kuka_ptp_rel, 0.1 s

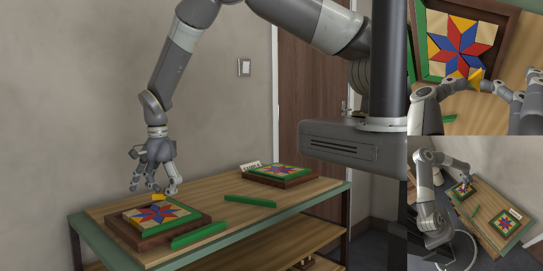R joints -73 53 -36 97 28 52 -20, 460 416 887, 1 0 -100, 92 39 0, 21, tips 0 -25 158, 30 111 168, 0 20 160, -30 111 167. Torso joints 829. Base. Camera -400 635 1182, 91 -39 -14, -40 -92 -5

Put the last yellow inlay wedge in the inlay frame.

PTP_REL {A1 -0.52, A2 1.60, A3 -0.58, A4 -2.48, A5 0.39, A6 1.50, A7 2.99}
GRIP(6.1)
